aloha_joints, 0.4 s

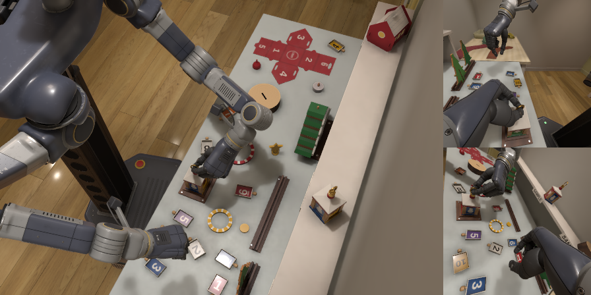R joints 107 100 -115 115 119 -33 -48, 330 -361 152, 0 0 -100, 83 55 0, 8, tips 15 30 124, 16 62 125, 6 44 74, -10 40 66, -21 39 60. L joints -8 41 -37 66 78 -97 -27, 324 -114 118, -67 3 -75, 4 100 0, 0, tips 15 -40 124, 17 -53 125, 6 -45 63, -10 -42 56, -22 -42 51. Torso joints 594. Base. Camera 566 -665 1208, -14 49 -86, 98 21 -4
[-0.140, 0.713, -0.653, 1.148, 1.354, -1.693, -0.479, 0.00, 0.015, -0.040, 0.124, 0.017, -0.053, 0.125, 0.006, -0.045, 0.063, -0.010, -0.042, 0.056, -0.022, -0.042, 0.051, 1.863, 1.752, -2.010, 2.015, 2.082, -0.570, -0.841, 0.08, 0.015, 0.030, 0.124, 0.016, 0.062, 0.125, 0.006, 0.044, 0.074, -0.010, 0.040, 0.066, -0.021, 0.039, 0.060, 0.594, 0.000, 0.000, 0.000]

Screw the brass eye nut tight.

[-0.298, 0.898, -0.684, 0.845, 1.436, -1.841, -0.745, 0.00, 0.017, -0.054, 0.118, 0.019, -0.037, 0.118, 0.006, -0.045, 0.063, -0.010, -0.044, 0.055, -0.021, -0.041, 0.051, 1.864, 1.754, -2.010, 2.018, 2.081, -0.568, -0.838, 0.08, 0.015, 0.030, 0.124, 0.016, 0.063, 0.125, 0.007, 0.044, 0.074, -0.010, 0.040, 0.066, -0.021, 0.039, 0.060, 0.594, 0.000, 0.000, 0.000]
